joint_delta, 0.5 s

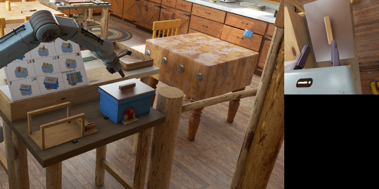R joints 30 50 33 79 -54 26 -162, 775 -124 239, 62 -2 -78, -2 -100 2, 60. Torso joints 580. Base. Camera -177 -1275 852, 63 65 -43, 75 -65 10

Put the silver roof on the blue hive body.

R529441509577509481520500 B500500500
